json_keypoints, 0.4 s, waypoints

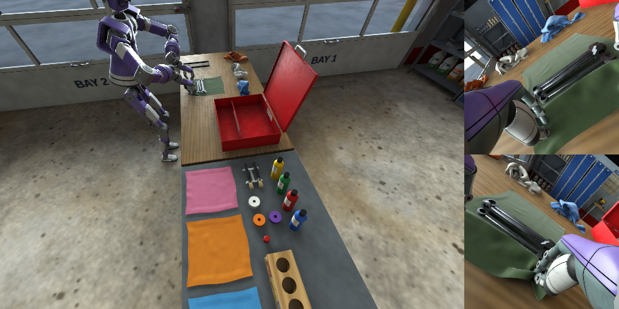R 395 -160 876, 4 1 -100, 100 6 4, 0, tips 19 49 121, 24 59 127, 4 50 122, -12 50 122. L 387 33 878, 3 1 -100, -100 -6 -3, 5, tips 15 -37 124, 21 -56 126, 4 -57 125, -13 -54 122. Base. Camera 578 -1569 1734, 6 64 -76, 99 -12 -2
{"right": {"points": [390.6, -160.8, 995.5, 385.1, -160.7, 875.2, 405.0, -159.5, 876.0], "thumb": [18.6, 49.2, 120.6], "index": [23.8, 59.3, 126.6], "middle": [3.9, 49.8, 122.3], "ring": [-12.3, 50.2, 121.8]}, "left": {"points": [383.4, 32.6, 997.8, 375.0, 32.6, 877.5, 399.4, 34.1, 878.3], "thumb": [15.4, -37.2, 123.8], "index": [21.2, -56.3, 125.5], "middle": [3.9, -57.2, 125.3], "ring": [-12.9, -54.4, 121.7]}, "base": [0.0, 0.0, 0.000]}

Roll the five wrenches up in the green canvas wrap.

{"right": {"points": [391.3, -160.3, 994.1, 384.8, -160.4, 873.9, 404.7, -159.3, 874.5], "thumb": [18.8, 71.0, 107.7], "index": [19.1, 35.1, 115.9], "middle": [4.9, 44.8, 120.3], "ring": [-12.3, 50.3, 121.8]}, "left": {"points": [383.7, 32.2, 1001.9, 368.0, 31.4, 881.5, 405.1, 33.7, 882.3], "thumb": [15.3, -29.0, 124.1], "index": [21.2, -64.6, 125.3], "middle": [3.8, -64.2, 125.1], "ring": [-12.9, -64.8, 121.8]}, "base": [0.0, 0.0, 0.001]}
